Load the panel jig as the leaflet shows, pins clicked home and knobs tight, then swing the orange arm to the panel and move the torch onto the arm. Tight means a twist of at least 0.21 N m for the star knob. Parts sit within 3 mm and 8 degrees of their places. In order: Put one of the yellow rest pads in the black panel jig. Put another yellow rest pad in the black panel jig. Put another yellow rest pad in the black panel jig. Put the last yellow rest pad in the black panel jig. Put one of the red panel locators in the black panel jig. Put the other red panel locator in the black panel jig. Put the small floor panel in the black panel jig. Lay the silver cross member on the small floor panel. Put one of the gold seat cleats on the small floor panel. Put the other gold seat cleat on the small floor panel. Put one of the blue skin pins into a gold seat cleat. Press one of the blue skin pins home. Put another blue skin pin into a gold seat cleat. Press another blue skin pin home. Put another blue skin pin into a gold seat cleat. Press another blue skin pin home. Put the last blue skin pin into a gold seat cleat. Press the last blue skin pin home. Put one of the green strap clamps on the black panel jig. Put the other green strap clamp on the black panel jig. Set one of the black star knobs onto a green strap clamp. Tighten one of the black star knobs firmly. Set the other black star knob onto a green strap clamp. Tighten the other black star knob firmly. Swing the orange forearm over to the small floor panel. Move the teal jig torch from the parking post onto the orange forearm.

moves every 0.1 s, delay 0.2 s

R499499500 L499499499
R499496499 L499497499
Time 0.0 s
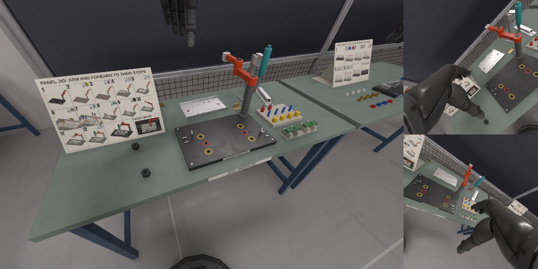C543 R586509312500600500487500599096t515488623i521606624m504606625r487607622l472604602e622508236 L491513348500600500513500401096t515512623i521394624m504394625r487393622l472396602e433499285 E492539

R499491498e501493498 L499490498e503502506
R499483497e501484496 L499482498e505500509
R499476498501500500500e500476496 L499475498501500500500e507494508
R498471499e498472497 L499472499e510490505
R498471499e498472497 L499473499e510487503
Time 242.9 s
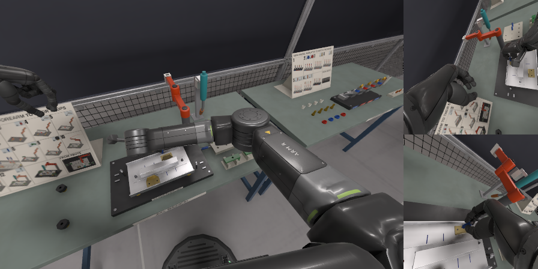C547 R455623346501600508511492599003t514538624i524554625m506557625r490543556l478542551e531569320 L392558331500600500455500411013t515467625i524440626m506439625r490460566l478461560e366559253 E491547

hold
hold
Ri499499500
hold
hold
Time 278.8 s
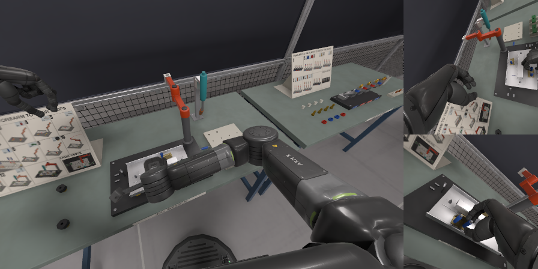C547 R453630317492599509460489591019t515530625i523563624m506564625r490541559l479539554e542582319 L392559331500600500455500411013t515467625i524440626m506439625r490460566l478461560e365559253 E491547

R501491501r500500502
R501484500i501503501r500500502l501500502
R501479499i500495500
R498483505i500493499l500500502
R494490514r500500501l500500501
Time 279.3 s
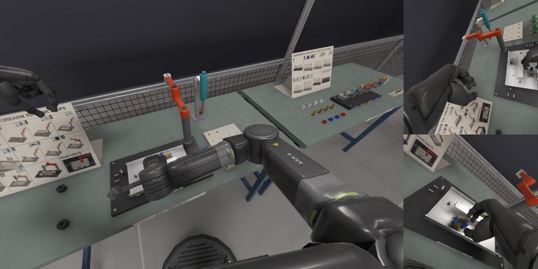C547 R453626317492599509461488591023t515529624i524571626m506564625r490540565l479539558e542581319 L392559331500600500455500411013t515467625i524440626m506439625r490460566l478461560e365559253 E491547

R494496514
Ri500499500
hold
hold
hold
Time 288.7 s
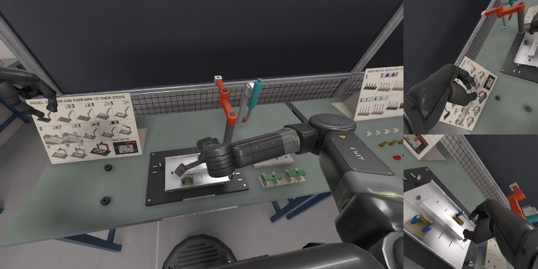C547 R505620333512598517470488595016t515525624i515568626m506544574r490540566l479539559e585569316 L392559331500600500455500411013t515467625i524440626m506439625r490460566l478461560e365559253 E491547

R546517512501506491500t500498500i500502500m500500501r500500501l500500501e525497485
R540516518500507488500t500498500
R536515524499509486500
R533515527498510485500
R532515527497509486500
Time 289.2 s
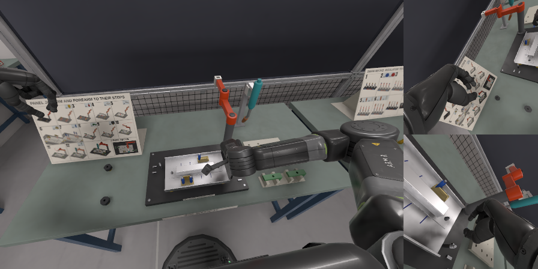C547 R529628339528595516477491597012t515527624i516566625m506544574r490540566l478539560e599568308 L392559331500600500455500411013t515467625i524440626m506439625r490460566l478461560e364559253 E491547

R528514522497507489500
R523513517497506491500e496500503
R514513509e495501503
R507513504500501498500
R502508500
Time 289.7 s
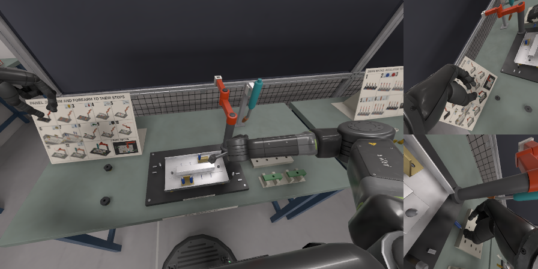C547 R545636350550587505490500600014t515526624i516567625m506544575r490540566l478539560e598568309 L392559331500600500455500410013t515467625i524440626m506439625r490460566l478461560e364559253 E491547

hold
hold
hold
R501500500
hold
R501499499
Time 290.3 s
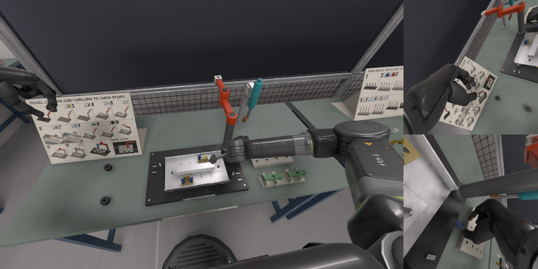C547 R547639351551586505491500600014t515526624i516567625m506544575r490540566l478539560e597569309 L392559331500600500455500411013t515467625i524440626m506439625r490460566l478461560e365559253 E491547

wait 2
R501505499
R500511499
R500516499
R501516500
R502512499
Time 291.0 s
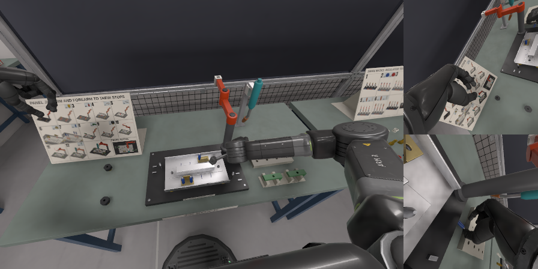C547 R547641351551586505491500600014t515526624i516567625m506544575r490540566l478539560e597570309 L392559331500600500455500411013t515467625i524440626m506439625r490460566l478461560e365559253 E491547

R501508499
R500505499
hold
R501500499
Rt500502500i499498500
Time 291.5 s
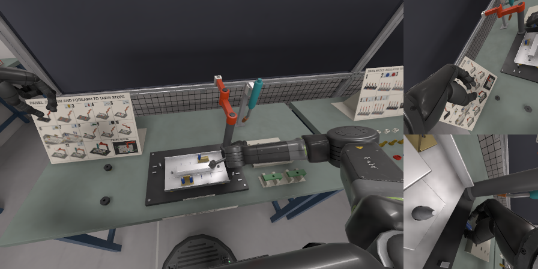C547 R547647351551586504491500600014t515526624i516567625m506544575r490540566l478539560e596573309 L392559331500600500455500411013t515467625i524440626m506439625r490460566l478461560e365559253 E491547

Rt500504500i499496500
Ri500496500
Rt500504500i501495500
Ri501495500
Rt500503500i500496500
Rt500503500i500495500
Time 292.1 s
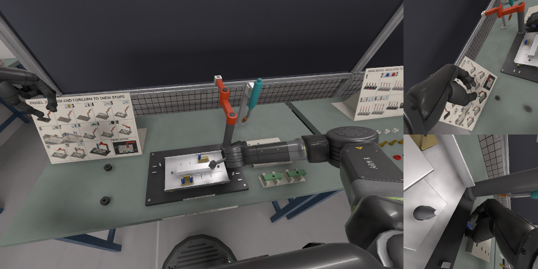C547 R547648351551586505491500600008t515530624i515562625m506544574r490540566l478539560e596574309 L392559331500600500455500411013t515467625i524440626m506439625r490460566l478461560e365559253 E491547

Rt500503500i500495500
Rt500503500i501495500
Rt500499500i500499499
Rt500504499i501495498m500500499r500500499l501500499
Rt501509497i502491496m500500497r500500497l501500497
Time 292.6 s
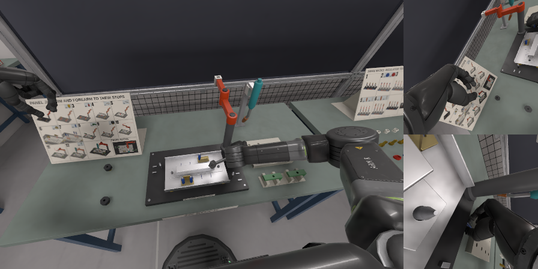C547 R547648351551586505491500600002t515533624i516557626m506544574r490540566l478539560e596574309 L392559331500600500455500411013t515467625i524440626m506439625r490460566l478461560e365559253 E491547

Rt501513496i502488496
Rm500500497r500500497l501500497
Rm500500497r500500497l501500497
Rm500500497r500500497
Rm500500497r500500497l500500498
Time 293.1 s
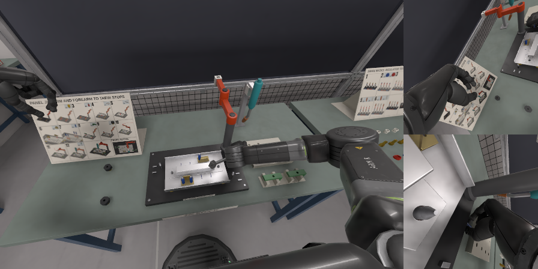C547 R547648351551586505491500600000t515534624i516555625m506544571r490540563l479539557e596574309 L392559331500600500455500411013t515467625i524440626m506439625r490460566l478461560e365559253 E491547

Rm500500497r500500497l500500498
Re500504498
Rt502512496m500500497r500501497l500501498e503516491
Re505526485
R501500499m500500497e505530482
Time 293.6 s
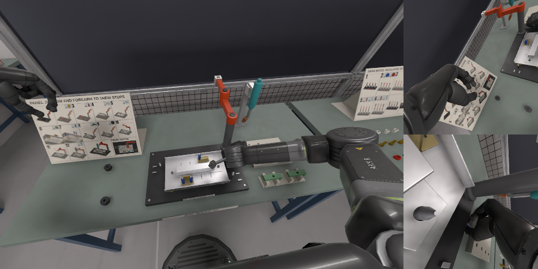C547 R547648351551586505491500600000t515534624i516555625m506544567r491540559l479539553e596574309 L392559331500600500455500411013t515467625i524440626m506439625r490460566l478461560e365559253 E491547

Rm500501498r499501499l500501499e503530481
Rt502513496i502488495m500501498e501530480
Rr499501499e499530480
Rr500502499l500501500e497529480
Re495530479
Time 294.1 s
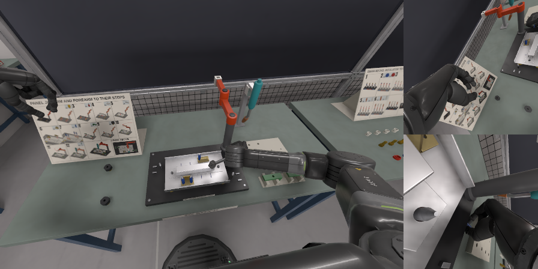C547 R546648351551586504491500600000t515535624i516555625m507545563r490541556l478541551e598588300 L392559331500600500455500411013t515467625i524440626m506439625r490460566l478461560e364559253 E491547

Re493529478
Re490529477
Re488529477
Re485529477
Re483528476
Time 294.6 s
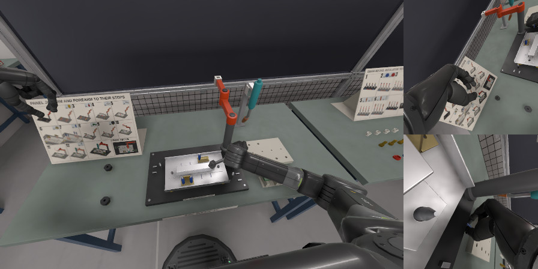C547 R547648352551586504491500600000t515535624i516555625m507545563r490543556l478542551e595603289 L392559331500600500455500411013t515467625i524440626m506439625r490460566l478461560e364559253 E491547

Re479527475
Re476526475
Re475524476
Re481516484
hold
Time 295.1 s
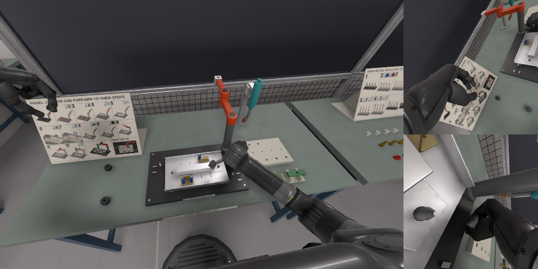C547 R547648352551586504491500600000t515535624i516555625m507545563r490543556l478542551e586617277 L392559331500600500455500411013t515467625i524440626m506439625r490460566l478461560e365559253 E491547

hold
hold
R502497500
R502494500
R502484500
R502475500501500501500
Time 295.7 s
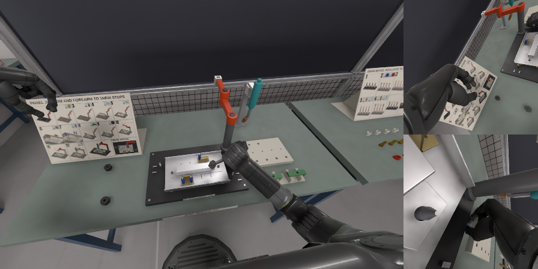C547 R547648351551586504491500600000t515535624i516555625m507545563r490543556l478542551e581621273 L392559331500600500455500410013t515467625i524440626m506439625r490460566l478461560e365559253 E491547

R507473501506495510500
R512479502511490520500
R517485502512486528500
R518489502510484532500
R519491503505483536500
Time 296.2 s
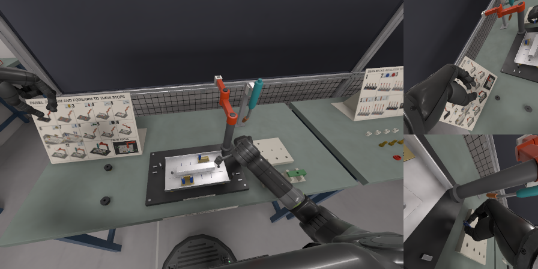C547 R549638352539591514485491598000t515535624i516555625m507545563r490543556l478542551e589619269 L392559331500600500455500410013t515467625i524440626m506439625r490460566l478461560e365559253 E491547

R517492504501484536500e555456477
R515493506498487530500e547453493
R513495506496489524500
R511497505494491520500e525465508
R512496506493492519500e513478508
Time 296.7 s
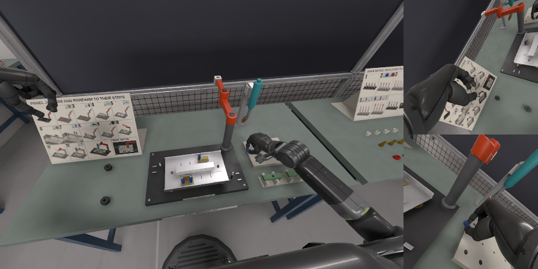C547 R554634355480595524471471591000t515535624i516555625m507545563r490543556l478542551e614602256 L392559331500600500455500411013t515467625i524440626m506439625r490460566l478461560e364559253 E491547

R513496507490492519500e498499509
R512496507488490520500e488513512
R510496507485488521500
R511496508480487522500
R511496510476485521500
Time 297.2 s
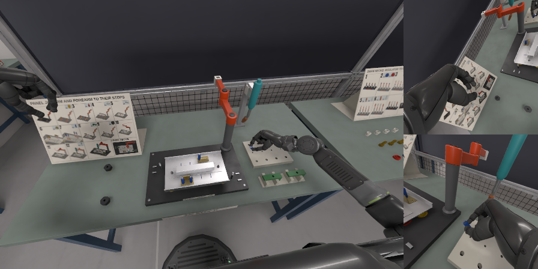C547 R559632357447584505466474590000t515535624i516555625m507545563r490543556l478542551e618596260 L392559331500600500455500411013t515467625i524440626m506439625r490460566l478461560e364559253 E491547

R510499509474485518500
R509503508476487513500
R506510504484492507500
R503515500493496502500
R502512498
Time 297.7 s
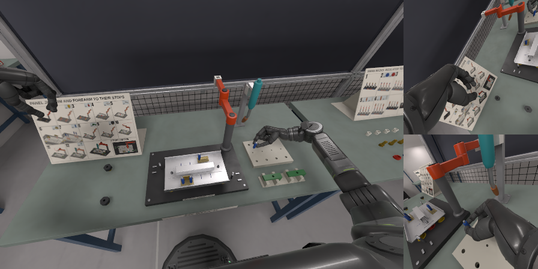C547 R563631360426555461451495587000t515535624i516555625m507545563r490543556l478542551e606598282 L392559331500600500455500410013t515467625i524440626m506439625r490460566l478461560e364559253 E491547

R501504498
hold
hold
hold
R500500499
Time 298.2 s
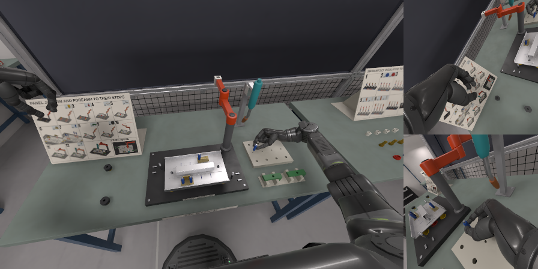C547 R564635360427551455448500585000t515535624i516555625m507545563r490543556l478542551e602598287 L392559331500600500455500410013t515467625i524440626m506439625r490460566l478461560e364559253 E491547

R499502499
R499504498
R499505499
R500505499t503513495i502489496
R500504499
R501504499
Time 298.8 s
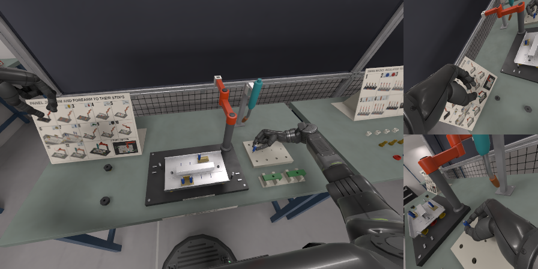C547 R563637359427551455448500585000t515535624i516555625m507545563r490543556l478542551e602599287 L392559331500600500455500411013t515467625i524440626m506439625r490460566l478461560e364559253 E491547

R500504499
R500504499
R500504499
R500504499
R500504499
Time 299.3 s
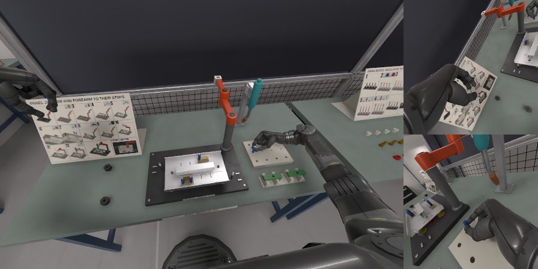C547 R563639359427551455448500585000t516535623i516555625m507545563r490543556l478542551e600599287 L392559331500600500455500411013t515467625i524440626m506439625r490460566l478461560e364559253 E491547

hold
R500499499
Rt500512496
hold
hold
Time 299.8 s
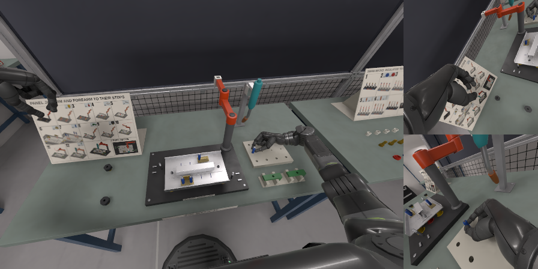C547 R563641360427551455448499585000t517535623i516555625m507545563r490543556l478542551e600600288 L392559331500600500455500411013t515467625i524440626m506439625r490460566l478461560e364559253 E491547

hold
hold
Rt500509498i501491497
Rt500503499i500497499
Rt500499500i500501500
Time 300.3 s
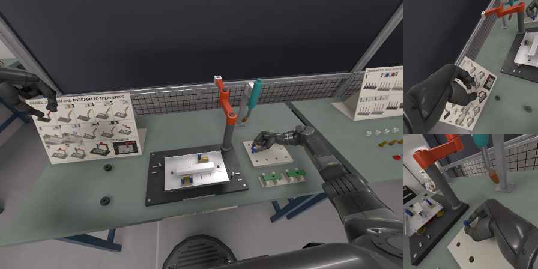C547 R563641360427551455448500585000t516535623i516555625m507545563r490543556l478542551e600600288 L392559331500600500455500411013t515467625i524440626m506439625r490460566l478461560e364559253 E491547

Ri500502500
Rt500499500i500502500
Rt500498500i500503500
Rt500494500i499508500m500500502r500499502l500499501
Rm500499505r500498504l501498503
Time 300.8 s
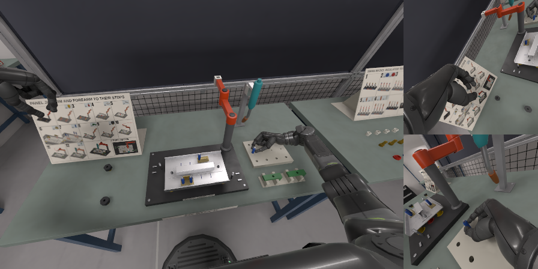C547 R563641360427552455448500585003t516533624i516557625m507545563r490543556l478542551e600600288 L392559331500600500455500411013t515467625i524440626m506439625r490460566l478461560e364559253 E491547

Rt499497500m500497506r500497505l501498505
Rt499499501m500499506r500499506l500499503
R501498499i499501500m500501504l500500502
R501497499i500501500m500501504r500500504l500500503
R500494499
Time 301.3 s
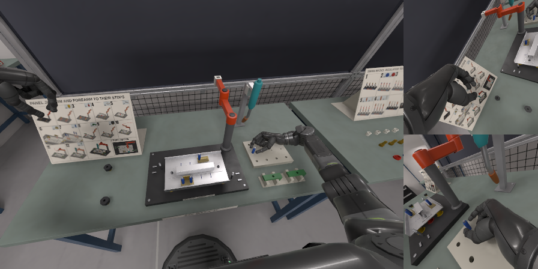C547 R563641360427552455448500585011t515528624i515565625m507543569r490540561l479539555e600600288 L392559331500600500455500411013t515467625i524440626m506439625r490460566l478461560e364559253 E491547

R500487499r500500502
R500480499m500500502r500500501l500500502
R500472499
R500467499
R500464499l501500500
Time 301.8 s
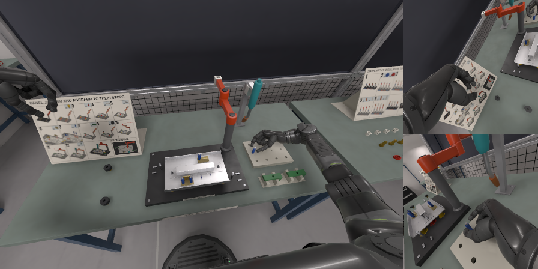C547 R563636359427552455448500585012t515528625i515566625m507543573r490540566l478539559e602599286 L392559331500600500455500411013t515467625i524440626m506439625r490460566l478461560e364559253 E491547

R500466499
R500471499
R500477500
R500487500
R500495499
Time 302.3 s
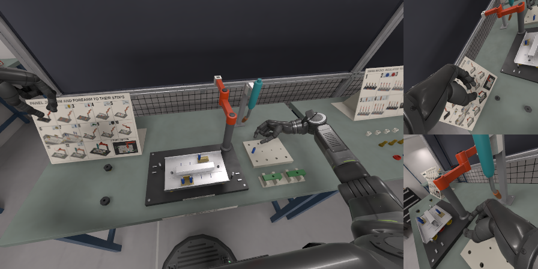C547 R563620359427552456448500585012t515528625i515566625m507544574r490540566l479539559e607595284 L392559331500600500455500411013t515467625i524440626m506439625r490460566l478461560e364559253 E491547

hold
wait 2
Rt500498500i500502501m499500501
Rt500489502i500513502m499501513
Rt500475502i503526502m498517537
Rt500467499i506532499m498540547
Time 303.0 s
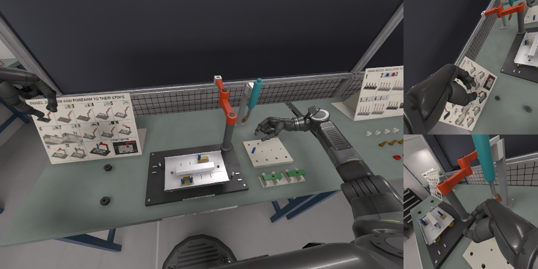C547 R563617359427551455448500585014t515526625i515568626m506543575r490540566l479539559e608594284 L392559331500600500455500411013t515467625i524440626m506439625r490460566l478461560e364559253 E491547

Rt500472496i506525496m499554534
Ri506513497m502539514
Rm502527501
hold
hold
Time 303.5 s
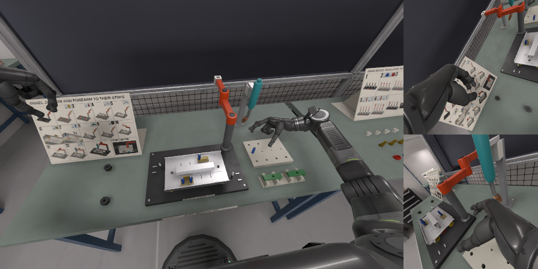C547 R563617359427551455448500585096t515489623i523604625m505596626r490540566l479539559e608594284 L392559331500600500455500411013t515467625i524440626m506439625r490460566l478461560e364559253 E491547

hold
hold
R499501499510494494500t500510501i500493501m500494500
R498502498520488488500t500516501i500487501m500488500
R497503497526485484500t500516501i500487500m500487500
R497504496526485483500t500514500i500489499m500487500
